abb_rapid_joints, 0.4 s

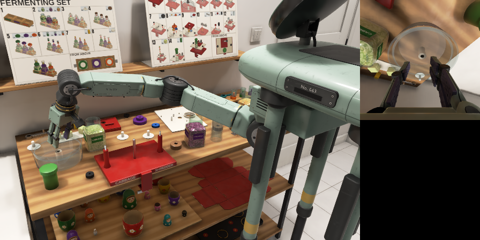R joints -27 102 -86 58 -100 87 -125, 663 588 98, 32 19 -93, -50 87 0, 48. Torso joints 618. Base. Camera -340 696 632, 76 -47 -44, -52 -86 3
MoveAbsJ [-26.9,102.0,-86.4,57.9,-99.6,86.7,-124.8], vmax, fine, tool0;
g_MoveTo 47.7;
Set_torso [617.7];
Set_base [0.0,0.0,0.0];

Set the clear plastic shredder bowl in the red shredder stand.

MoveAbsJ [-27.3,99.3,-88.2,58.8,-101.2,84.1,-123.3], vmax, fine, tool0;
